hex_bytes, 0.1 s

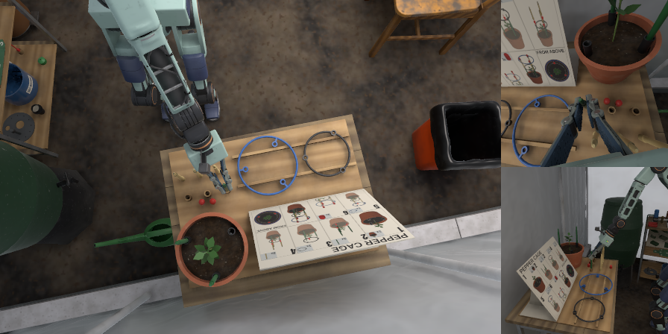R -78 968 108, 27 81 -52, -89 0 -45, 10. Base. Camera 1097, 0 99 17, 100 0 0

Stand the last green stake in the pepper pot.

800800800800800800FE3800800800
